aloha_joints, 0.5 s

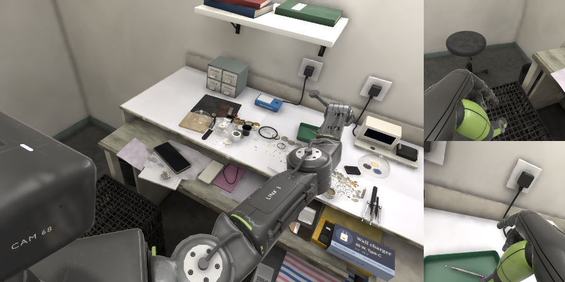R joints 99 64 -118 22 96 -31 36, 512 -835 978, 37 -16 -91, 34 -89 30, 70, tips 15 -11 124, 15 106 123, 7 44 74, -10 40 66, -22 39 60. L joints 69 38 -89 135 21 -97 149, 433 67 885, 39 -50 -77, -73 -68 7, 13, tips 15 -27 124, 16 -67 125, 6 -43 74, -10 -40 66, -21 -39 60. Torso joints 363. Camera -110 -171 1544, 71 -23 -67, -25 -97 7
[1.196, 0.658, -1.554, 2.354, 0.358, -1.697, 2.607, 0.13, 0.015, -0.027, 0.124, 0.016, -0.067, 0.125, 0.006, -0.043, 0.074, -0.010, -0.040, 0.066, -0.021, -0.039, 0.060, 1.725, 1.123, -2.052, 0.378, 1.669, -0.540, 0.631, 0.73, 0.015, -0.011, 0.124, 0.015, 0.106, 0.123, 0.007, 0.044, 0.074, -0.010, 0.040, 0.066, -0.022, 0.039, 0.060, 0.363]

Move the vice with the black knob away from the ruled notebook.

[1.196, 0.659, -1.555, 2.356, 0.357, -1.699, 2.608, 0.13, 0.015, -0.027, 0.124, 0.015, -0.067, 0.125, 0.006, -0.043, 0.075, -0.010, -0.040, 0.066, -0.021, -0.039, 0.060, 1.905, 1.233, -2.179, 0.672, 1.415, -0.570, 0.873, 0.54, 0.016, 0.005, 0.125, 0.015, 0.094, 0.126, 0.007, 0.044, 0.073, -0.010, 0.040, 0.066, -0.021, 0.039, 0.059, 0.363]
